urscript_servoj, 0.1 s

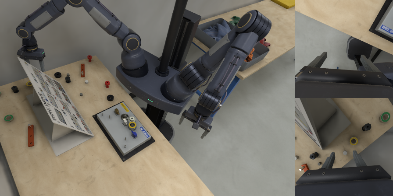R joints 33 35 -17 79 6 52 -85, 434 -546 953, 13 10 -99, 57 -82 -1, 58. L joints -10 -5 -35 138 -32 42 -2, 241 329 995, 0 0 -100, 0 -100 0, 110. Torso joints 583. Base. Camera 835 332 1791, -59 -26 -77, -56 82 15
servoj([0.5763, 0.6028, -0.2953, 1.3717, 0.1070, 0.9150, -1.4792]) # right
rq_move(121) # right
servoj([-0.1752, -0.0923, -0.6156, 2.4025, -0.5640, 0.7407, -0.0350]) # left
rq_move(0) # left
set_torso([0.583])
set_base([0.000, 0.000, 0.0000])

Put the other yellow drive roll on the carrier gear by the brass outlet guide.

servoj([0.5783, 0.7188, -0.2826, 1.1860, 0.1149, 0.9820, -1.4453]) # right
set_base([0.000, 0.000, 0.0007])
